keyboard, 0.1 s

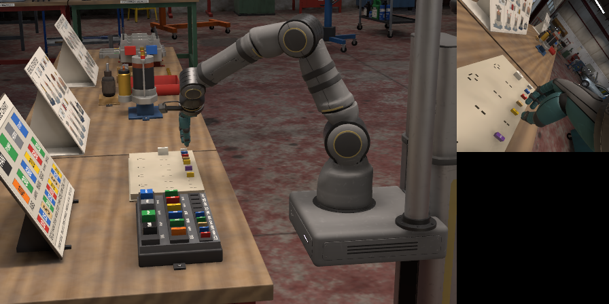R -121 555 1974, 0 100 7, -13 -7 99, 14, tips 13 26 105, 20 53 106, 6 53 105. Base. Camera 628, 0 29 96, 100 1 0

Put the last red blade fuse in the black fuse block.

> a2 f10 w14
